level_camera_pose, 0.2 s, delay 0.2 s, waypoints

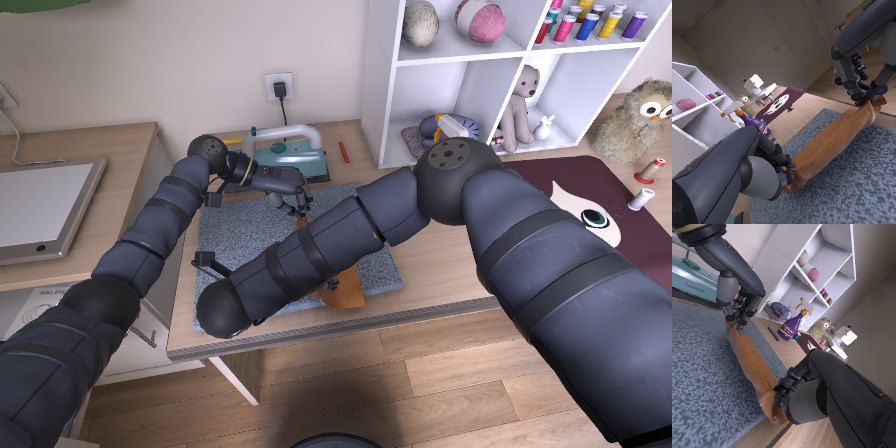R -40 523 309, 21 95 24, 63 -32 71, 0, tips 15 40 123, 21 52 126, 3 49 124, -12 46 120, -27 49 109. L -76 524 472, 33 94 0, -94 33 -1, 0, tips 15 -39 123, 22 -50 126, 3 -47 125, -12 -47 121, -27 -48 109. Base. Head 0 50. Camera 1367, 0 76 64, 100 0 0
R490631327521595524563468571000t500500500i500500500m500500500r500500500l500500500 L481631368533594500406533499000t500500500i500500500m500500500r500500500l500500500 B500500500 E500500

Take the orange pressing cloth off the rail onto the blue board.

R485637326522594526562466570001t503523489i498481492m501493497r500501500l500501500 L476637367534594500406534499001t503476489i496518492m502506496 E500499
